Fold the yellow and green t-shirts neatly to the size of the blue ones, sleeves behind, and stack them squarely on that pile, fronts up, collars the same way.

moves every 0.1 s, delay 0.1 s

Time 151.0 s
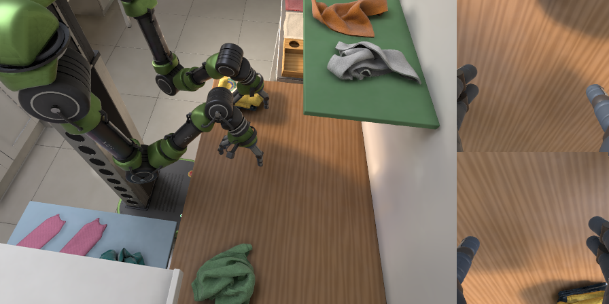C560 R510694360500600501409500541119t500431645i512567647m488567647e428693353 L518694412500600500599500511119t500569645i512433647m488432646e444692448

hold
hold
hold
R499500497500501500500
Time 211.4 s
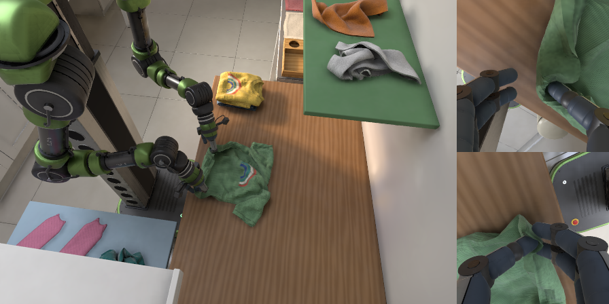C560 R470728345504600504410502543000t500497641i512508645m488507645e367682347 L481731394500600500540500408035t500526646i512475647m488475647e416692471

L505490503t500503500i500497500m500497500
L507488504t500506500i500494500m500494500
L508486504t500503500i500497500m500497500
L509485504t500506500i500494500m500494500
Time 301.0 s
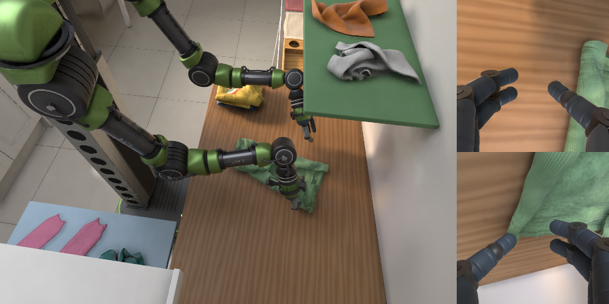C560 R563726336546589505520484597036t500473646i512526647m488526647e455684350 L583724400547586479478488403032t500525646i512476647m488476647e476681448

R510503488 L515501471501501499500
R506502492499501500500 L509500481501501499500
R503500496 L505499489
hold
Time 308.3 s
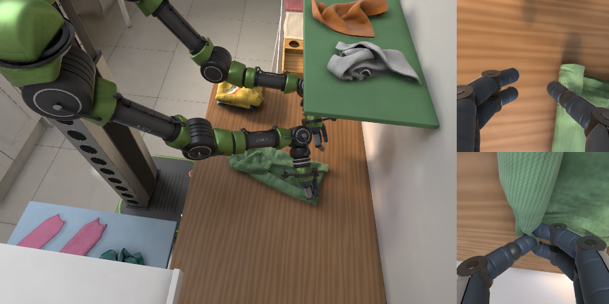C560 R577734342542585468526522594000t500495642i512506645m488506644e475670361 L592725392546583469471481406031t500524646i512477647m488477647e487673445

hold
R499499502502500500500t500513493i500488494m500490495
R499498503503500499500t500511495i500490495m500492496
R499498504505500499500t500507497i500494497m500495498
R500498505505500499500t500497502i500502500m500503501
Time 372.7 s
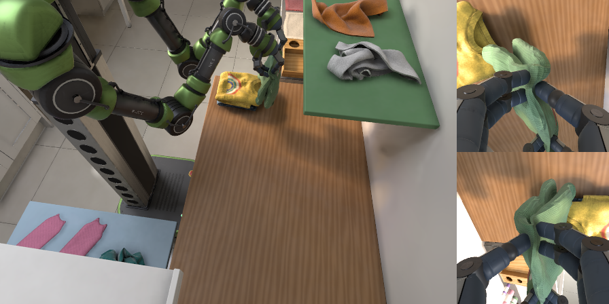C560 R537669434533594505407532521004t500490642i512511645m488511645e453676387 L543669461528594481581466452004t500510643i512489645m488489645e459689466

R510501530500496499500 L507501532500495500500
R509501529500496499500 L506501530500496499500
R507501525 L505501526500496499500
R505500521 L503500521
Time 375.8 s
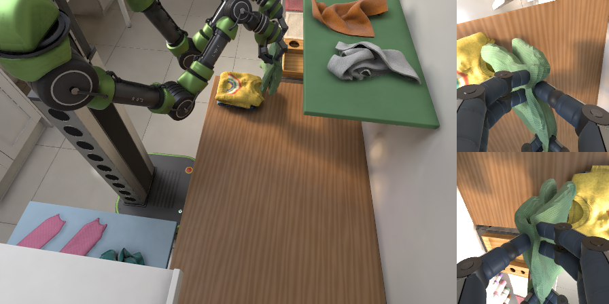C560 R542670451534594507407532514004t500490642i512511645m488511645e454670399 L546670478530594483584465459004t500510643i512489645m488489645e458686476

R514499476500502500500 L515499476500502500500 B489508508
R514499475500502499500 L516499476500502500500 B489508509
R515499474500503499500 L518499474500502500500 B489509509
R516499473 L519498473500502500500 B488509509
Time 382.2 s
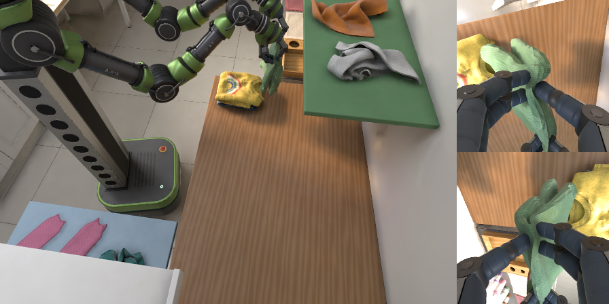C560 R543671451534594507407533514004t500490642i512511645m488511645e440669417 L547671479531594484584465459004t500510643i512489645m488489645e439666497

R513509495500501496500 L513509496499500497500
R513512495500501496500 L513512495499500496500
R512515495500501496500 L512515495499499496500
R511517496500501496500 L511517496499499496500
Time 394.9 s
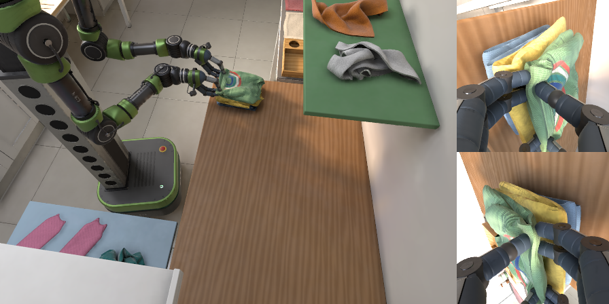C560 R488720458579561501439579511003t500490642i512510645m488510645e383694389 L492720485575561477553422467004t500510643i512490645m488489645e355692498

hold
hold
hold
hold
hold
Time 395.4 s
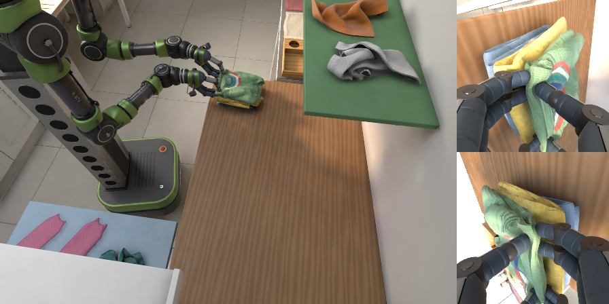C560 R488720458579561501439579511003t500490642i512510645m488510645e383694389 L492720485576561477553422467004t500510643i512490645m488489645e354692498

R499499499
hold
Li500504499
R500498499 L499498499t500494498i500503499
Rt500514493i500487494m500487494 L500497499m500505498
R501497499t500511496i500489496m500489496 L500497499t500497499i500502500m500503499
R501497499t500510496i500491496m500491496 L501497499t500503501i500497501m500498501
R501496499t500506498i500494498m500495498 L501497498t500507501i500495501m500495501
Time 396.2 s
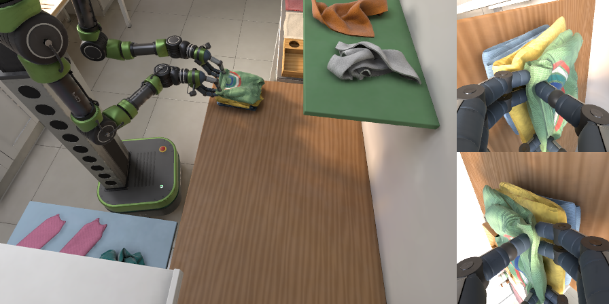C560 R488720458579561501439579511003t500490642i512510645m488510645e383694389 L492720485576561477553422467004t500510644i512489645m488489646e354692498

R501496499t500496501i500503500m500503500 L501496498t500509502i500492501m500493501
Rt500491503i500508501m500508501 L501496498t500509501m500494500
R501497500t500489503i500509501m500509501 Li500495500m500495500
R501497500t500489502i500509501m500509501 L500497499i500496500m500496500
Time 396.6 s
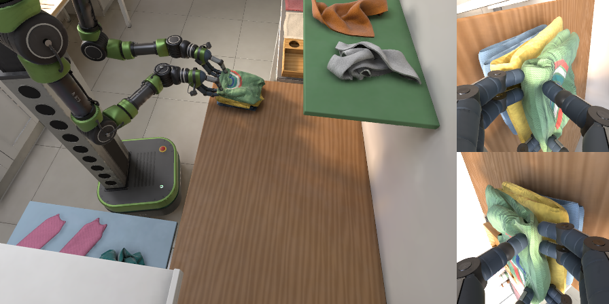C560 R489719457579561500439579511014t500484644i512515646m488515646e383694389 L493719485576561477553422467021t500520646i512482647m488482647e355692498

R501496499t500494501 L500497499t500504500i500495500m500495500
R501496499t500496500i500505500m500505500 L501496498m500496500
Rm500503500
L499497498
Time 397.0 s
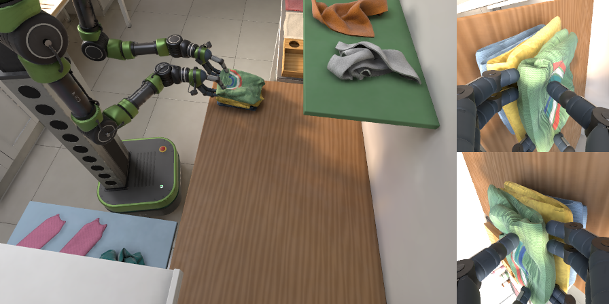C560 R489718457579561501439579510030t500476646i512523647m488523646e383694390 L493718485576561477553422467030t500524646i512477647m488477647e355692498

R497498500t500498500m500502500 L497498499t500501500i500499500m500498500
R494498501t500499500i500501500m500501500 L494499499i500499500m500499500
R492499501t500498500i500502500m500502500 L492499500t500502500i500498500m500498500
R490499502m500501500 L489499500
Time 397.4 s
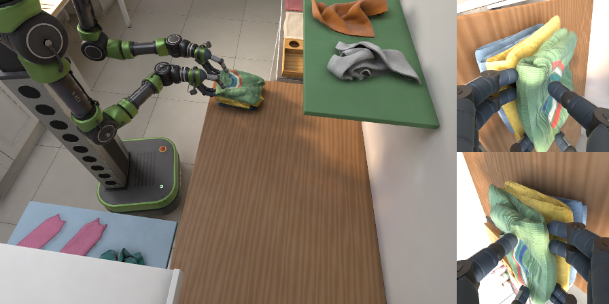C560 R489718458579561501439579511033t500474646i512524647m488525647e383694389 L492718484576561477553422467033t500525646i512476647m488476647e355692498

R488499502t500498500i500502500m500502500 L488498500t500502500i500498500m500498500
R488498502 L487498500
R487498501t500498500i500502500m500502500 L488498501t500502500i500498500m500498500
R488497501t500499500i500501500 L488497501t500501500
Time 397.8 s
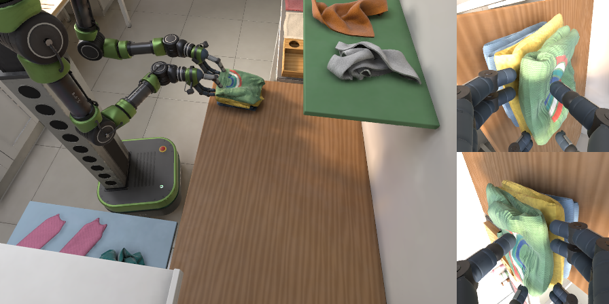C560 R485717458579561501439579511037t500472646i512526647m488526647e382694388 L489717484576561477553422467037t500528646i512474647m488474647e352692498

R489497500t500499500i500501500 L489496502t500501500
R490496500 L490496502i500499500
R490496499 L491496503
R491494499501500501500 L492494503500500501500
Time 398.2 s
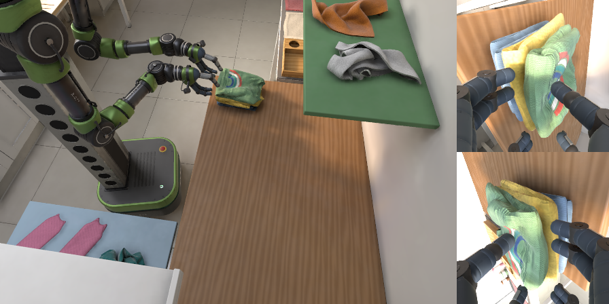C560 R482716459579561501439579511039t500471646i512527647m488527647e381694387 L486716485576561477553422467039t500529646i512473647m488473647e348691497

R492491498501500503500 L492491504500500502500
R492488497501500504500 L493488505501500504500
R492486497501500505500 L493486506501500505500
R493484496501500506500 L494484506501501506500
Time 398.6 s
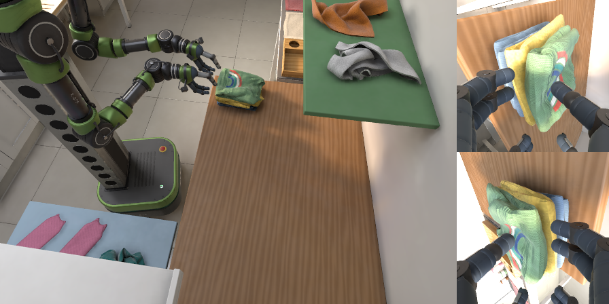C560 R479714458577563501437577511039t500471646i512527647m488527647e381694386 L483714487574563477555423466039t500529646i512472647m488473647e347690497

R493483496501500507500 L495483506501500507500
R494484496501500507500 L496484507501500507500
R495485496501500506500 L497486507501500506500
R497488497 L498489505501500505500
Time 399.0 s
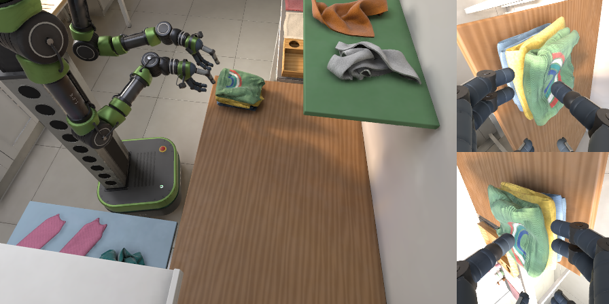C560 R477709457573569502431572512039t500471646i512527647m488527647e380694385 L482709489569569477560428465039t500529646i512472647m488473647e347691496

R498492497500500503500 L499492503
L499495502
hold
hold
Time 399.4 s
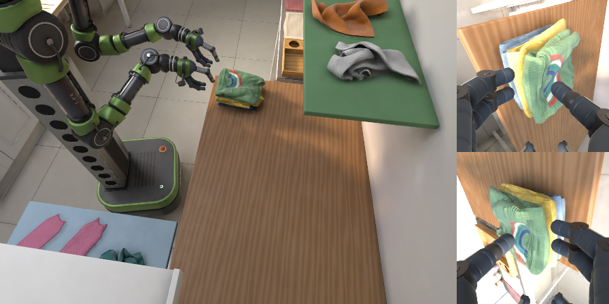C560 R477707456570571502429569512039t500471646i512527647m488527647e380694385 L482707490567571478562430465039t500529646i512472647m488473647e349691496

R499499500
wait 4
R500498499 L500498499500500501500
R501497499501500501500t500499500i500501500m500501500 L501497499500500502500t500501500i500499500m500499500
R504495499501500503500 L504495498500500504500
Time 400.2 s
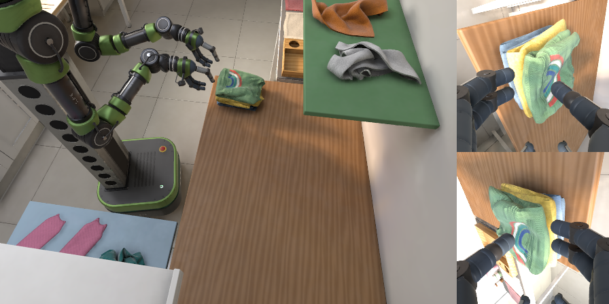C560 R477707456570571502429569512039t500471646i512527647m488527647e380694385 L482707490567571478563431465039t500529646i512472647m488472647e349691496

R507493499501500505500t500498500i500502500m500502500 L506494497500500505500t500502500i500498500m500498500
R510492499501500508500 L509492496501500507500i500499500
R513490499502500510500t500498500i500502500m500502500 L512491495501500509500t500502500i500498500m500498500
R515490499502499511500 L514490495501500511500
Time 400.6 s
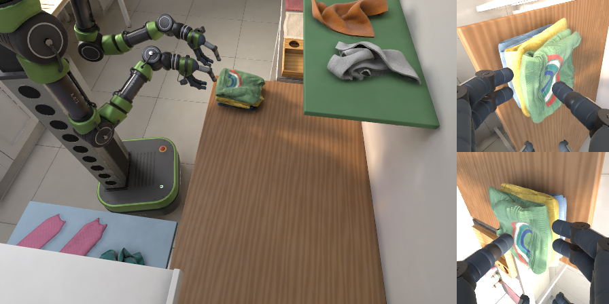C560 R479705456566575503426566513042t500470646i512529647m488529647e381694387 L483705489563575478566434465042t500530646i512471647m488471647e353692497

R517489499503499511500t500498500i500502500m500502500 L516490495501500512500t500502500i500498500m500498500
R518490498502499512500 L517490495501499513500
R518491498502500512500t500498500i500502500m500502500 L517491494501499513500t500502500i500498500m500498500
R518493498502500513500 L517492494501499513500
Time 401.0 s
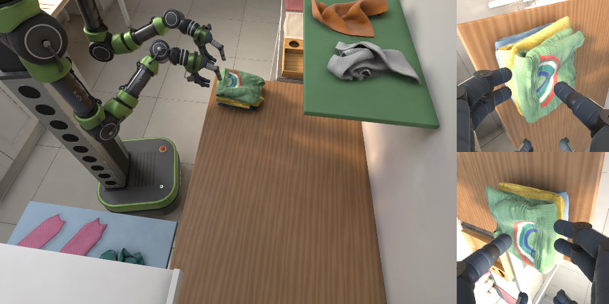C560 R484702456557582505418555514046t500468646i512531647m488531647e386694393 L488702488553582479574443464046t500532646i512469647m488469647e364694498

R518494499502500512500t500498500i500502500m500502500 L517494494501500513500t500502500i500498500m500498500
R519496499502500512500 L518495494501500513500
R519497498502500512500i500502500m500502500 L518497494501500513500i500498500m500498500
R520498498503500513500t500499500 L519498493502500513500t500501500
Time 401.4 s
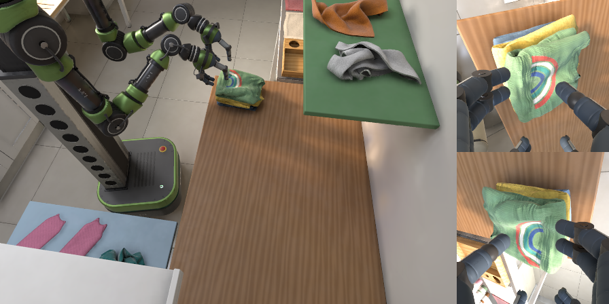C560 R490701456544589507411543515049t500466646i512532647m488532647e393693399 L494701486540589480581455464049t500534646i512467647m488467647e378694499

R521500498503500513500t500499500 L520500493502500513500t500501500
R523502498502500513500i500501500m500501500 L522501492502500513500m500499500
R524503498502500513500t500498500i500501500m500501500 L523503492502500514500t500502500i500499500m500499500
R524504498502500514500 L523504492502500514500
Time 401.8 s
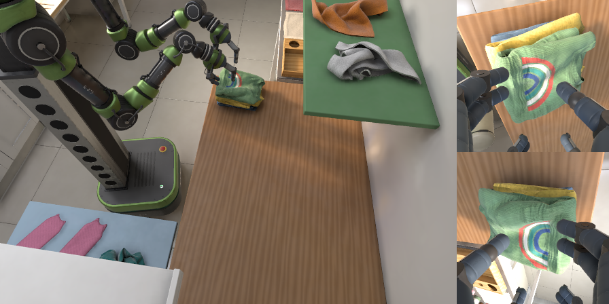C560 R497701455531595510406529516051t500465646i512534647m488534647e402691404 L500701484527595482587468463051t500535646i512466647m488466647e392692499

R523506499502500513500i500502500m500502500 L522506492502500513500i500498500m500498500
R521508499502500513500 L520507494502500512500
R518509499502500512500i500501500m500501500 L518509494502500512500i500499500m500499500
R514511499502500510500 L514511495502500511500
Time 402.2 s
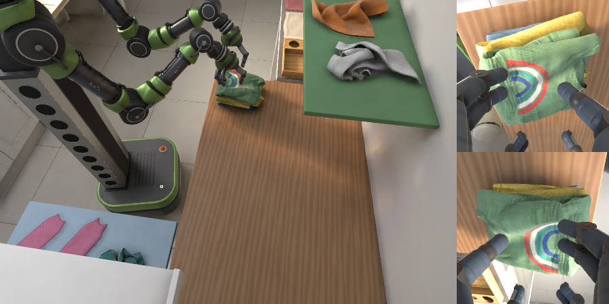C560 R504703455517598512402514517054t500464645i512535647m488535647e412687408 L507703482512598484591482462054t500536646i512465647m488465647e406688499

R511513499502500509500 L511513496502500509500
R507516499501500507500 L508516498501500507500
R505516500501500505500 L505516499501500505500
R503514500500500503500 L502514499
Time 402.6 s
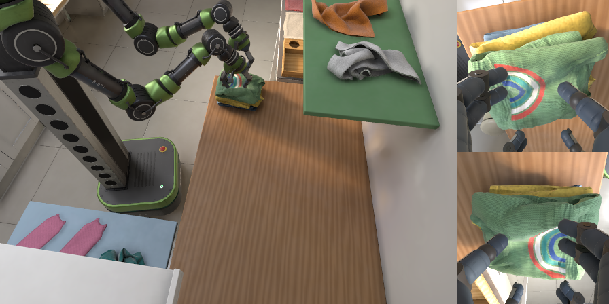C560 R508708455506599514401503517054t500464645i512535647m488535647e418685410 L512708480501599486592493462054t500536646i512465647m488465647e414684498

R501510500500500502500 L501510500500500502500
hold
L500502500
hold
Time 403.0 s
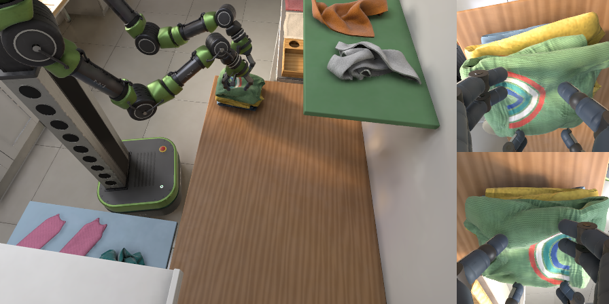C560 R509712455502599514401500517054t500464645i512535647m488535647e419684410 L512712480498599486592497462054t500536646i512465647m488465647e415684498

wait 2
R499501499 L499500500
R499502499 L499502500
R499504499 L499504500
R499505499 L499505500
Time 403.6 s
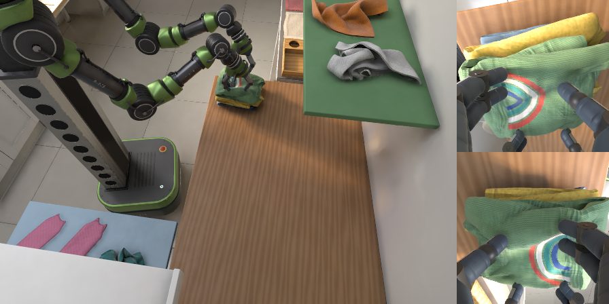C560 R509712455502599514401500517054t500464645i512535647m488535647e419684410 L513712481498599486592497462054t500536646i512465647m488465647e415684498

R499506499 L499506500
R499507499 L499507500
R499507499 L499507500
R499507499 L499507500
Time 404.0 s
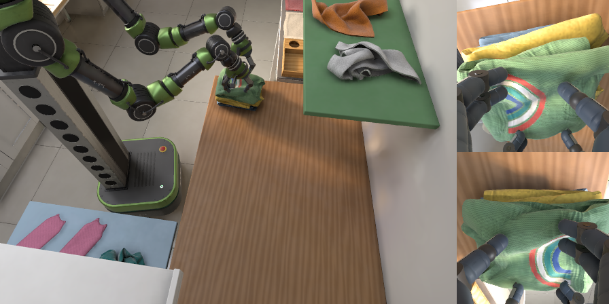C560 R509714455502599514401500517054t500464645i512535647m488535647e418685409 L513714481498599486592497462054t500536646i512465647m488465647e414684498

R499507499501499500500 L499507500
R499507498 L499507500
R499507498 L499507500
R499507498500500500500 L499507501
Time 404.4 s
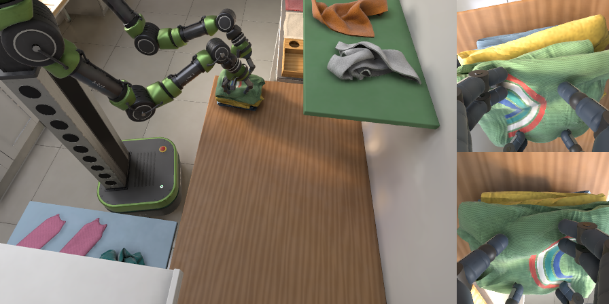C560 R509717455502599514401500516054t500464645i512535647m488535647e418685409 L513717481498599486592497462054t500536646i512465647m488465647e414684498

R500507499 L499507501
R500507499 L498507501
R499507499 L498507500
R499507499 L499507500
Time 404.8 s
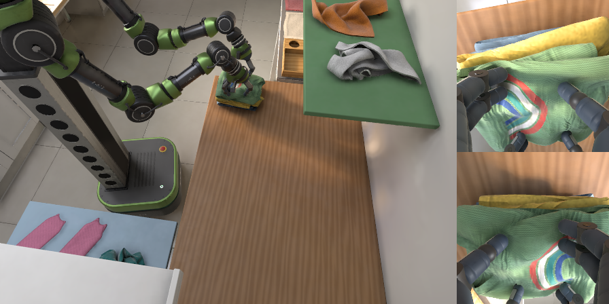C560 R509719454502599514401500516054t500464645i512535647m488535647e417685408 L513719481498599486592497462054t500536646i512465647m488465647e413685498

R499506499 L499506500
R499505499 L499505500501499500500
hold
hold
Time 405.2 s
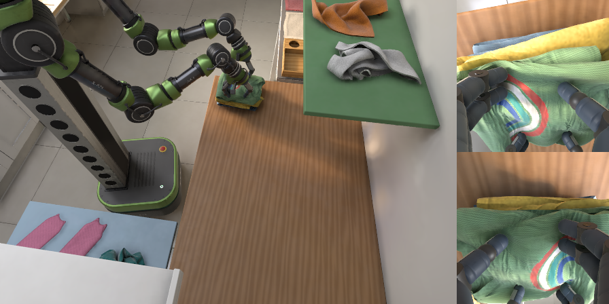C560 R509721454502599514401500516054t500464645i512535647m488535647e417686408 L512721481498599486593497462054t500536646i512465647m488465647e413685498

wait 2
Li500499500
Rt500499500
Ri500501500 Lt500501500
R499499500
R499497500t500499500i500502500m500501500 L499497500i500499500m500499500
R499494500 L499494500t500502500i500498500
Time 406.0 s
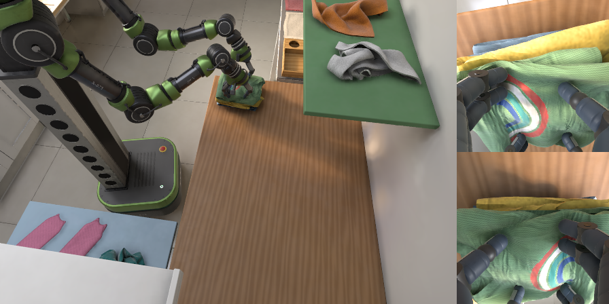C560 R509722454502599514401500516055t500463645i512536647m488535647e417686408 L512722481498599487593497463055t500537646i512465647m488465647e413685498

R499491500t500498500 L500491500
R499487499m500501500 L500487500i500498500m500499500
R499483499t500499500m500501500 L500483500m500499500
R499480499 L499480500500501499500
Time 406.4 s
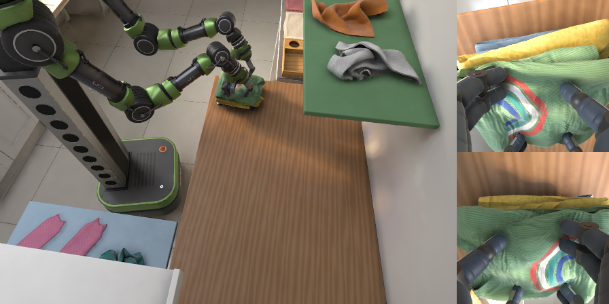C560 R509719454502599514401500516058t500462645i512537646m488536646e417686408 L513719481498599487593497463058t500538646i512463646m488464647e413685498

R499478499i500501500m500502500 L498478500m500498500
R498477499t500499500i500502500m500502500 L498477501t500501500i500499500m500498500
R497477499i500501500m500501500 L498476501499501500500
R495477499499500499500t500497500i500503500m500503500 L496477502499500499500t500503500i500497500m500497500
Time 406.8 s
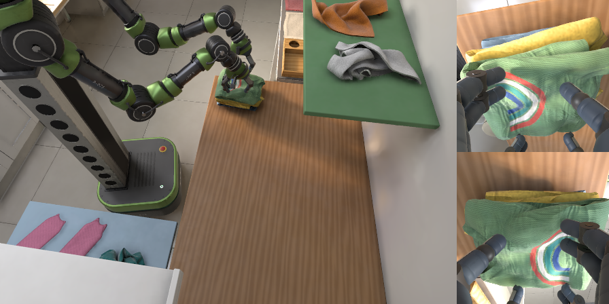C560 R509712454502599514401500516059t500461645i512538646m488538646e418685409 L512712482498599487592496462059t500539646i512462646m488462647e414684498

R492477499499500497500t500499500i500501500m500501500 L493477503499500497500t500501500i500499500m500499500
R488478498499500495500t500496500i500504500m500504500 L490478504499500495500t500504500i500496500m500496500
R485478497499500494500t500499500i500501500m500501500 L486478505499500494500t500501500i500499500m500499500
R482479497499500493500t500496500i500504500m500504500 L484479507499500493500t500504500i500496500m500496500
